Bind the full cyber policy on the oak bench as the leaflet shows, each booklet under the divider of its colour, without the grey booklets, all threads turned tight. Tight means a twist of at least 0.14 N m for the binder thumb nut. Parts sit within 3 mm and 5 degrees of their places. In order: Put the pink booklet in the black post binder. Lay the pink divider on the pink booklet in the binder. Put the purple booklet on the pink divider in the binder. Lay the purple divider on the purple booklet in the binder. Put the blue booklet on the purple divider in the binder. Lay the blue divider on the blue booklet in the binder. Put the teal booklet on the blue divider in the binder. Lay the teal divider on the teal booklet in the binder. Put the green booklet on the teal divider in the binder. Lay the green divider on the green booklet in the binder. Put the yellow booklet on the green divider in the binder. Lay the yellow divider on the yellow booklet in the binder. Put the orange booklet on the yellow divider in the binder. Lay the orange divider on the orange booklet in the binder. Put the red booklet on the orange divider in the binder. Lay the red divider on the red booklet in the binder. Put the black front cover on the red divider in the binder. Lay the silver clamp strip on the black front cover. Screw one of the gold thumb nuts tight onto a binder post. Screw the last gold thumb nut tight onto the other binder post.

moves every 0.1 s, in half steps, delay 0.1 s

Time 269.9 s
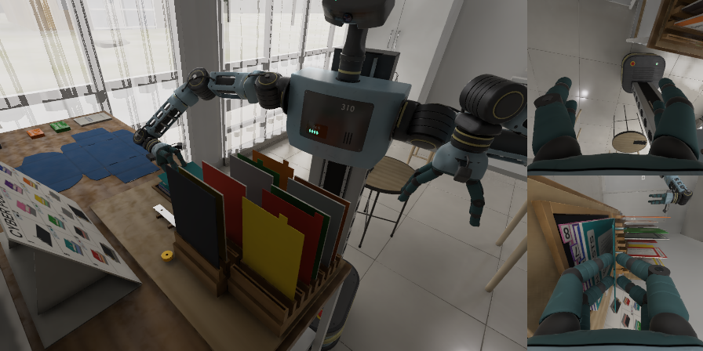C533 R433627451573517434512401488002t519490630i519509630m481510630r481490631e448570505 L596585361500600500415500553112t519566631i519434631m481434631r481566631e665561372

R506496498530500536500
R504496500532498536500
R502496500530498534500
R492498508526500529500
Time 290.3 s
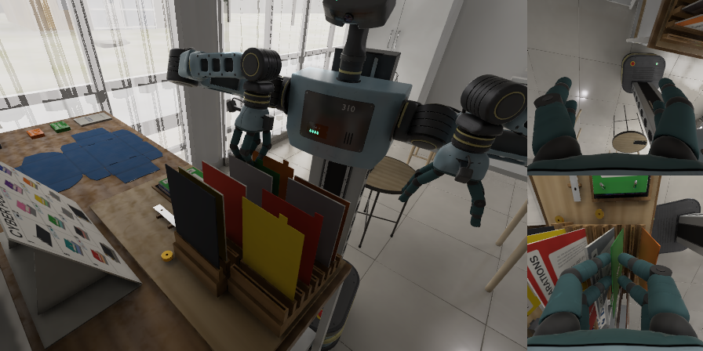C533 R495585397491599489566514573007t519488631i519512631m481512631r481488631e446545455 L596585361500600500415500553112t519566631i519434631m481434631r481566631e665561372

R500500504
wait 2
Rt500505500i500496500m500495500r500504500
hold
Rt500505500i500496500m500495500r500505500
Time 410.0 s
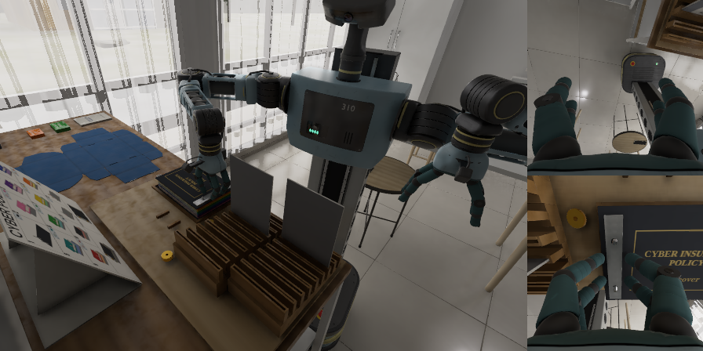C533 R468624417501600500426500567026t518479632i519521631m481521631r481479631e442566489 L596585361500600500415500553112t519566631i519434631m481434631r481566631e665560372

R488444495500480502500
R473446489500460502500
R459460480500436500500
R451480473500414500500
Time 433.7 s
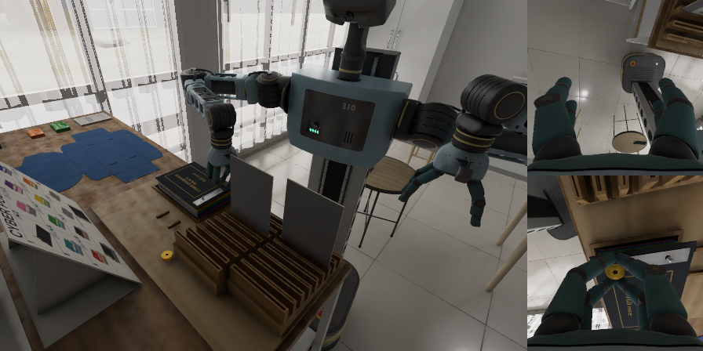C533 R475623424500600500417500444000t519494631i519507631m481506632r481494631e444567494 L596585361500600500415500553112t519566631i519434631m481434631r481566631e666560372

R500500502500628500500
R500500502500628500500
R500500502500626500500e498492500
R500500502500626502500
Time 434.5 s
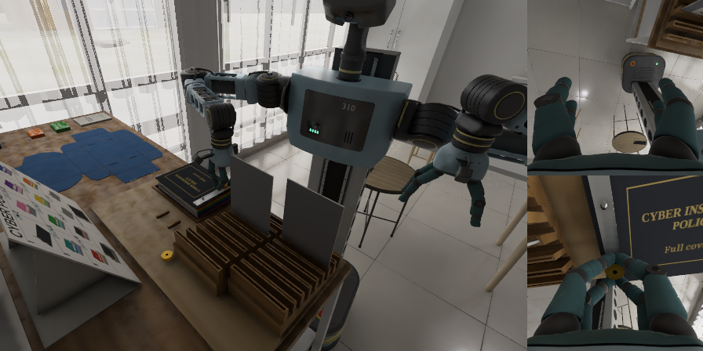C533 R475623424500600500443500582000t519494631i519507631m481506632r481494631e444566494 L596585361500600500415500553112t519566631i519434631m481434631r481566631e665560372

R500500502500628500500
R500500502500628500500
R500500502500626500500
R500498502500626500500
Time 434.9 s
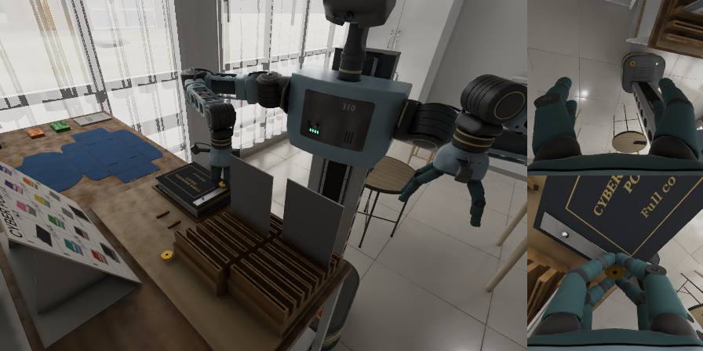C533 R475623424500600500518500598000t519494631i519507631m481506632r481494631e444566494 L596585361500600500415500553112t519566631i519434631m481434631r481566631e665560372

R500498502500628500500
R500500502502628500500
R500500502502628500500
R500500502500628500500
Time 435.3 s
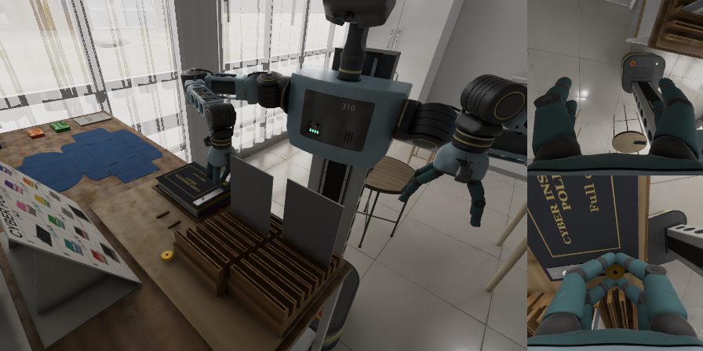C533 R475623424500600500582500558000t519494631i519507631m481506632r481494631e444567494 L596585361500600500415500553112t519566631i519434631m481434631r481566631e665560372

R500500502500628500500
R502500502500628500500e498494500
R500498502500628500500
R500498502500628500500
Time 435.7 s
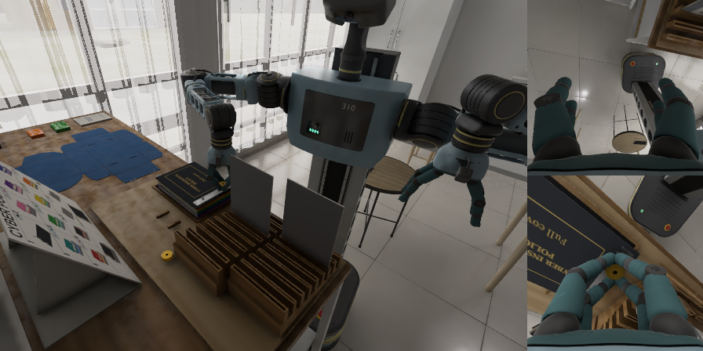C533 R475623424500600500599500483000t519494631i519507631m481506632r481494631e444567494 L596585361500600500415500553112t519566631i519434631m481434631r481566631e665560372

R500500502500620500500
R502500502500584500500
hold
hold
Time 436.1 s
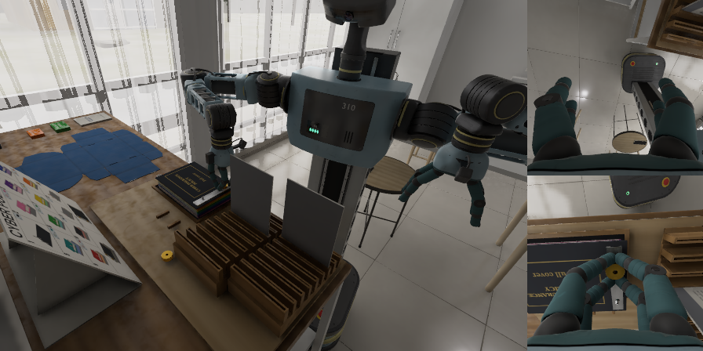C533 R475623424500600500569500428000t519494631i519507631m481506632r481494631e444567494 L596585361500600500415500553112t519566631i519434631m481434631r481566631e666560372

hold
hold
Rt500504499i500496498m500495497r500505498
R500498502500492500500t500501499i500498499m500498498r500502499
R500498502500458500500t500494500i500506500m500506499r500494500
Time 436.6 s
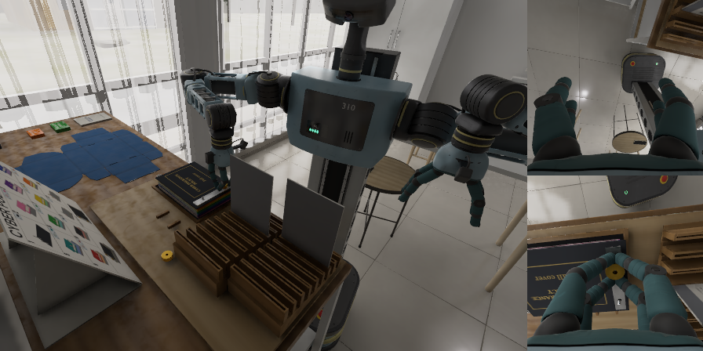C533 R475623424500600500568500427000t519494631i519507631m481506632r481494631e444567494 L596585361500600500415500553112t519566631i519434631m481434631r481566631e666560372

R500498502500416500500t500493500i500506500m500507500r500493500
R502500502500388500500m500506500r500494500
R502500502500376500500
R500500502500374500500
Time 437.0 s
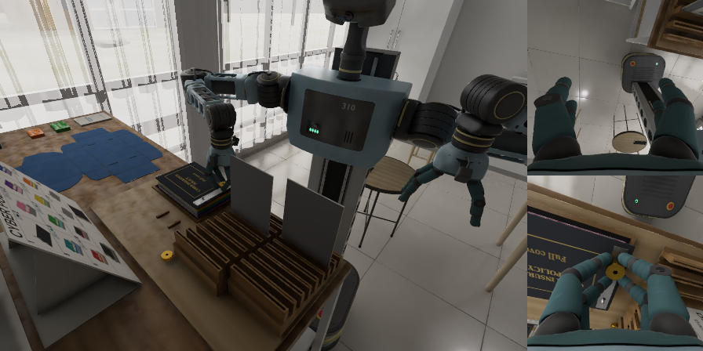C533 R475623424500600500595500468008t519488631i519512631m481512632r481488631e444567494 L596585361500600500415500553112t519566631i519434631m481434631r481566631e666560372

R500500502500372500500
R500500502500372500500
R502498502500372500500
R502498502500372500500
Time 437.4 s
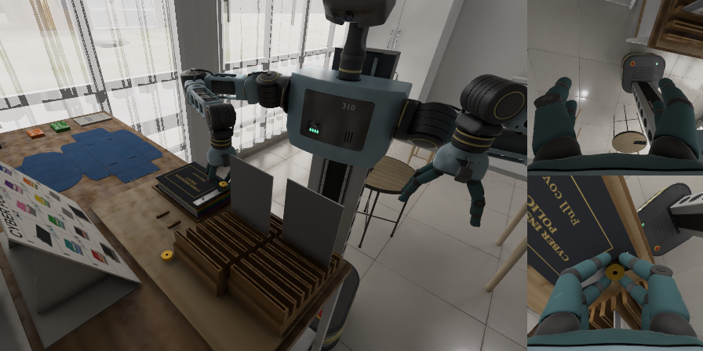C533 R475623424500600500590500544009t519487632i519513631m481513632r481487631e444567494 L596585361500600500415500553112t519566631i519434631m481434631r481566631e666560372

R502498502498372500500
R500500500498374500500e500496498
R500500502500374500500
R500500502500374500500
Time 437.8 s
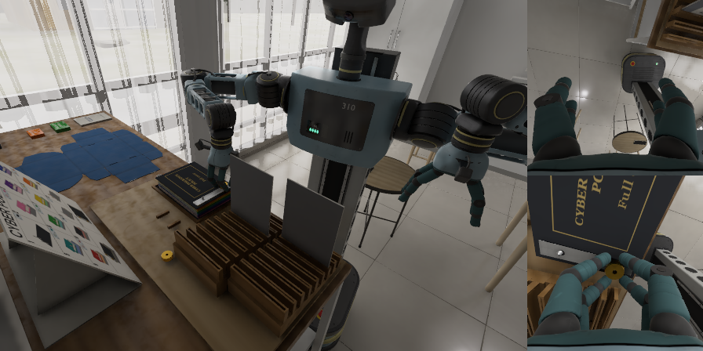C533 R475623424500600500533500594009t519487632i519513631m481513632r481487631e444567494 L596585361500600500415500553112t519566631i519434631m481434631r481566631e666560372

R500500502500372500500
R500498502498372500500
R500498502498372500500
R502498502498372500500
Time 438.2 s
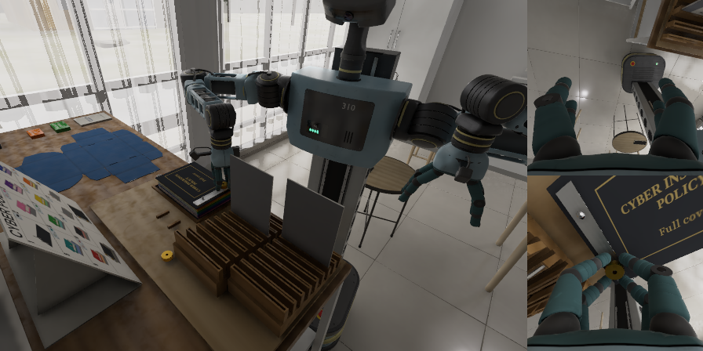C533 R475623424500600500457500590009t519487632i519513631m481513632r481487631e444567494 L596585361500600500415500553112t519566631i519434631m481434631r481566631e666560372

R502500502500372500500
R502500500500374500500e496494500
R500500500500374500500
R500498502500374500500
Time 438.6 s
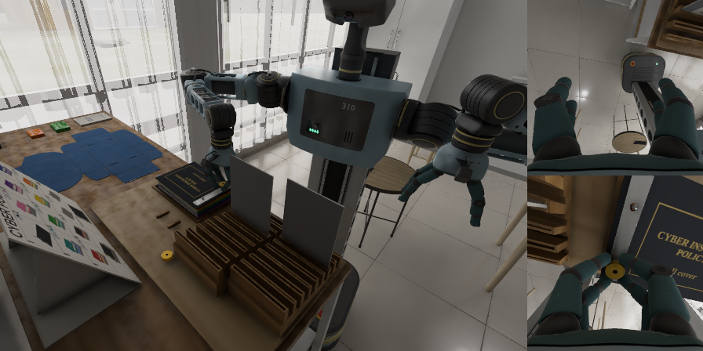C533 R475623424500600500406500534009t519487632i519513631m481513632r481487631e444567494 L596585361500600500415500553112t519566631i519434631m481434631r481566631e666560372

R500500502500372500500
R500500502500372500500
R500500502500372500500
R502498502500372500500
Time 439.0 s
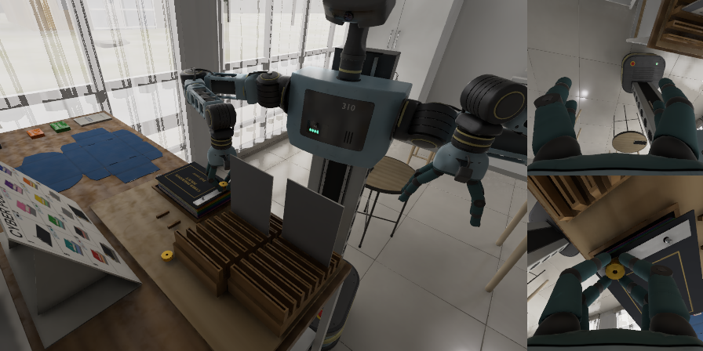C533 R475623424500600500409500458009t519487632i519513631m481513632r481487631e444566494 L596585361500600500415500553112t519566631i519434631m481434631r481566631e666560372

R502498502500372498500
R502500502500374498500
R500500502500374500500
R500500502498372500500
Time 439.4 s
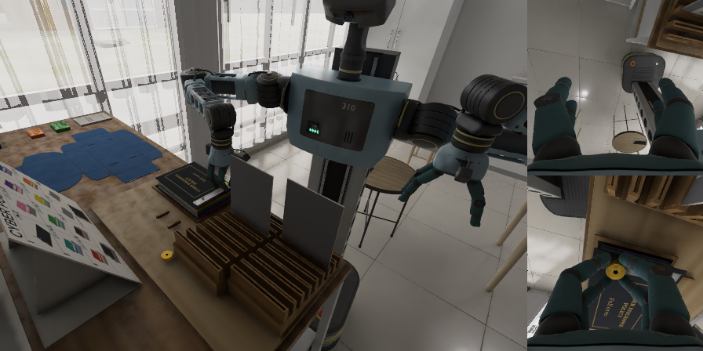C533 R475623424500600500464500407009t519487632i519513631m481513632r481487631e444567494 L596585361500600500415500553112t519566631i519434631m481434631r481566631e666560372

R500498502500380500500
R500498500500416500500
R502500500500458500500
R502500500500486500500
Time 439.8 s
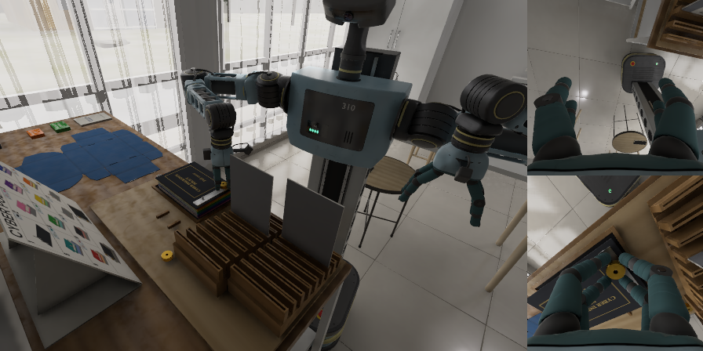C533 R475623424500600500527500404009t519487632i519513631m481513632r481487631e444567494 L596585361500600500415500553112t519566631i519434631m481434631r481566631e666560372

hold
hold
Rt500506500i500494500m500494500r500505500
R500500502500502500500
Rt500506500m500494500r500506500
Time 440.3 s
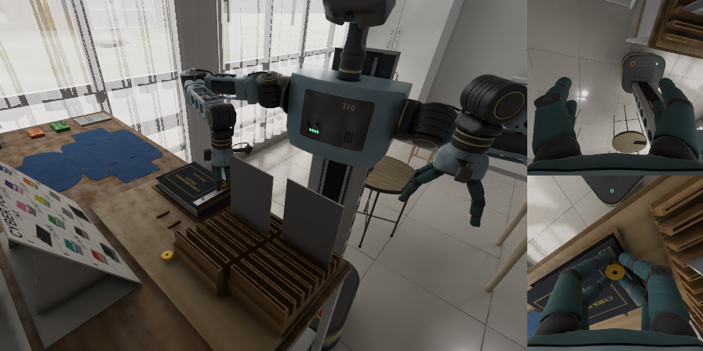C533 R475623424500600500530500405008t519488632i519512631m481513632r481487631e444567494 L596585361500600500415500553112t519566631i519434631m481434631r481566631e666560372

R500500502500510500500t500505500i500494500m500494500r500506500
R500498502500544500500t500503499i500497499m500496498r500503499
R500498502500584500500t500504498i500494497m500494497r500505497e498492500
R500500502500612500500t500505498i500493497m500493497r500505498
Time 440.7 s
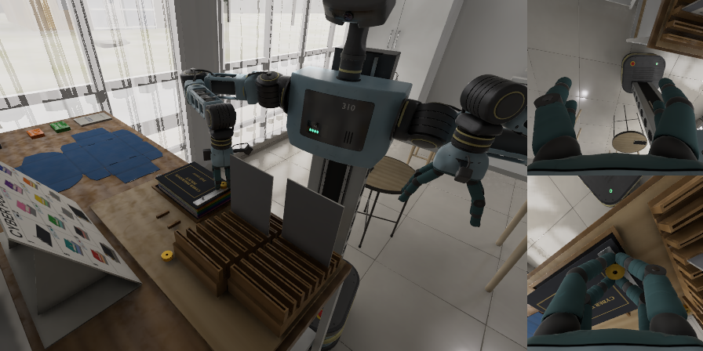C533 R475623424500600500522500402000t519494632i519507632m481507632r481493632e444567494 L596585361500600500415500553112t519566631i519434631m481434631r481566631e666560372

R500500502500622500500r500506498
R502500502500626500500
R502500502500628500500
R500500502500628500500m500493497
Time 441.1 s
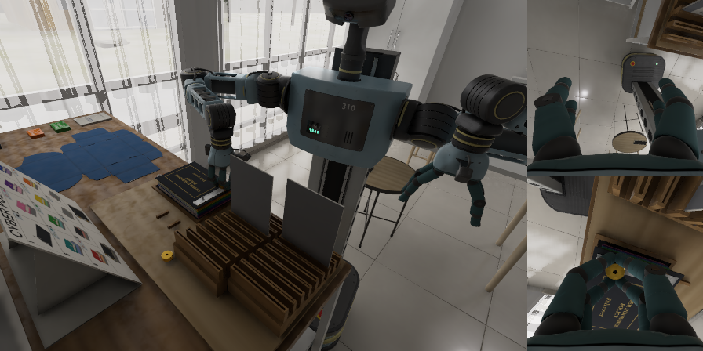C533 R475623424500600500453500412000t519494632i519507631m481507632r481494631e444566494 L596585361500600500415500553112t519566631i519434631m481434631r481566631e665560372

R500500502500628502500
R500500502500628502500
R500500502500628500500
R500500502500628500500
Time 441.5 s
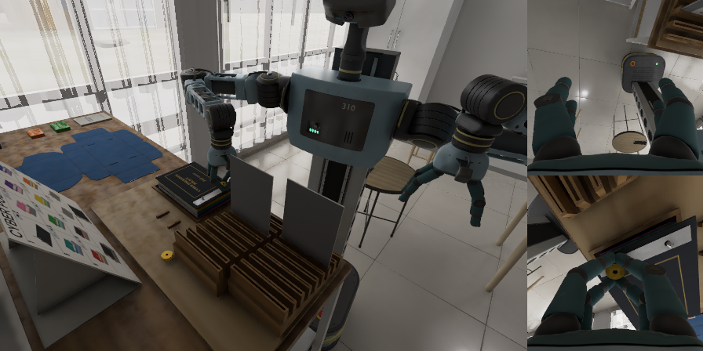C533 R475623424500600500404500471000t519494632i519506631m481507632r481494631e444567494 L596585361500600500415500553112t519566631i519434631m481434631r481566631e665560372

R500500502500628500500
R500500502500626500500
R500500502500626500500
R502500502500628502500
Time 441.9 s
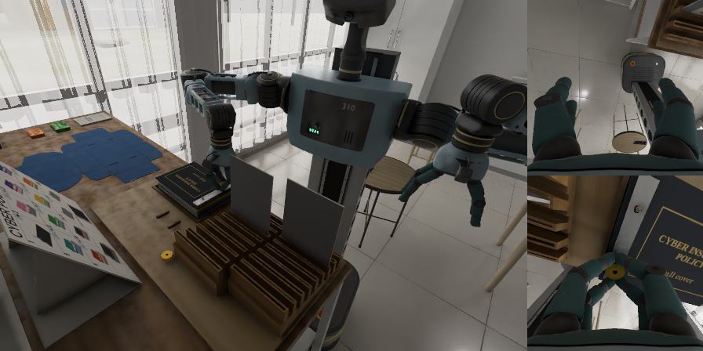C533 R475623424500600500411500546000t519494632i519506631m481506632r481494631e444567494 L596585361500600500415500553112t519566631i519434631m481434631r481566631e665560372

R502500502500628502500e498496498
R500500502500628500500
R500498502500628500500
R500500502500628500500
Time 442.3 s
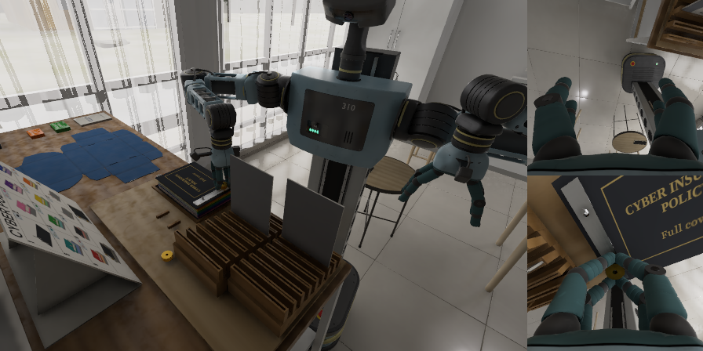C533 R475623424500600500470500595000t519494632i519506631m481506632r481494631e444566494 L596585361500600500415500553112t519566631i519434631m481434631r481566631e666560372

R502500502500626500500
R500500502500626500500
R500498502500628500500
R500500502500628500500
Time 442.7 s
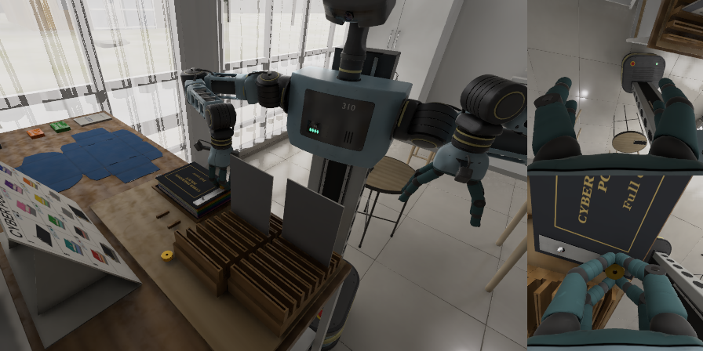C533 R475623424500600500545500589000t519494632i519506631m481506632r481494631e444567494 L596585361500600500415500553112t519566631i519434631m481434631r481566631e666560372

R500500502500628500500
R500500502500628500500
R500500502500628500500e498494498
R500500502500628498500
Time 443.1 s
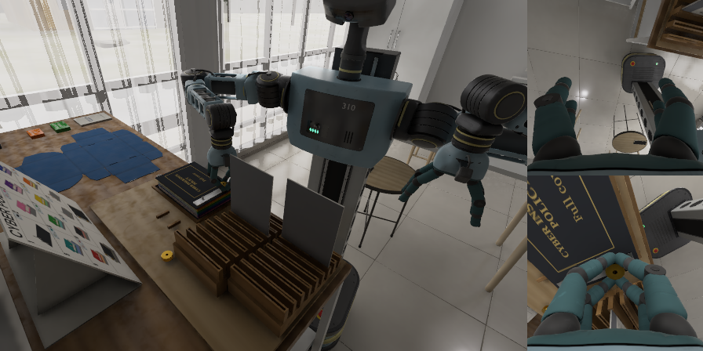C533 R475623424500600500595500532000t519494632i519507631m481507632r481494631e444567494 L596585361500600500415500553112t519566631i519434631m481434631r481566631e666560372

R500498502500628498500
R500498502500628500500
R500500502500620500500
R502500502500584500500
